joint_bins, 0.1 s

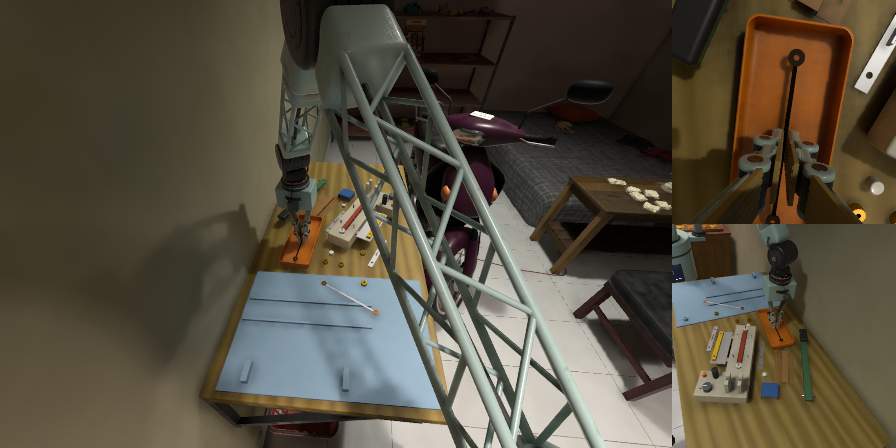R joints -29 51 93 0 36 34, 769 407 36, 0 0 -100, -9 -100 0, 3. Torso joints 145. Camera 63 217 760, 73 6 -68, 9 -100 0

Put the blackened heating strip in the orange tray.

128 129 128 128 128 128 0 128
